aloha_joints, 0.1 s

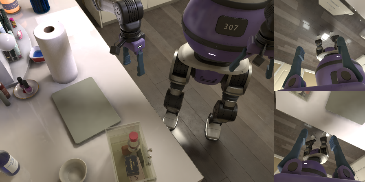R joints 56 57 -43 109 -103 103 -102, 474 -323 279, 11 9 -99, -58 -80 -14, 68. L joints 101 24 -93 106 -80 89 -99, 424 64 314, 0 0 -100, 0 -100 0, 100. Torso joints 292. Camera 1039 -147 892, -59 -17 -79, -27 96 -1
[1.761, 0.426, -1.623, 1.846, -1.400, 1.546, -1.727, 1.00, 0.973, 0.994, -0.756, 1.906, -1.796, 1.799, -1.773, 0.68, 0.292]

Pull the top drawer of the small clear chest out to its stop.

[1.762, 0.518, -1.621, 1.916, -1.399, 1.557, -1.748, 1.00, 1.028, 0.862, -0.810, 1.775, -1.880, 1.773, -1.705, 0.60, 0.292]
